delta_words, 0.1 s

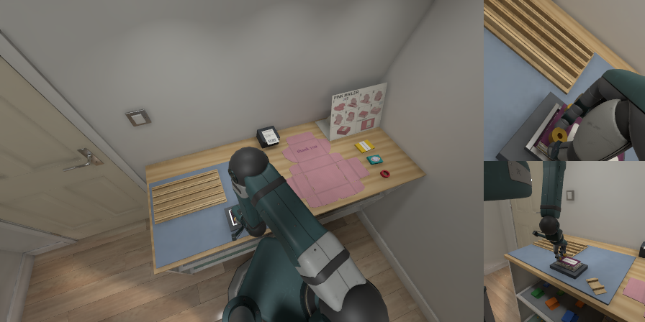R -30 952 268, -13 99 -6, -40 0 92, 5, tips 11 33 124, 16 60 125, 7 44 63. Base. Head 26 57. Camera 1023, 0 84 54, 100 0 0

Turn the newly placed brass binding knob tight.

R right 3 down 2 tipnear 2 cw 8 tipleft 5 close 5t509516495i502486495m500500499 E499500
